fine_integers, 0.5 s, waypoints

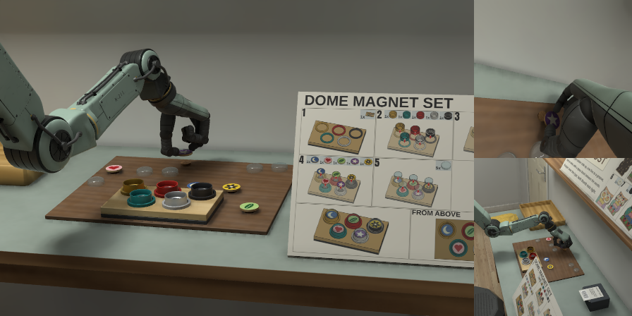R 746 -148 43, 0 0 -100, 85 -52 0, 18, tips 23 30 129, 23 80 131, 8 53 81, -13 49 72. Base. Camera -882 -771 622, 90 28 -32, 28 -96 -3
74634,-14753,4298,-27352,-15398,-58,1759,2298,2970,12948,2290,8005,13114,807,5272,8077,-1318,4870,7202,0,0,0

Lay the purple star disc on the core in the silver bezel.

63637,-18006,7339,-27117,-15792,-27,250,2285,3441,12654,2399,7281,12790,808,5325,7675,-1320,4990,6851,0,1,0
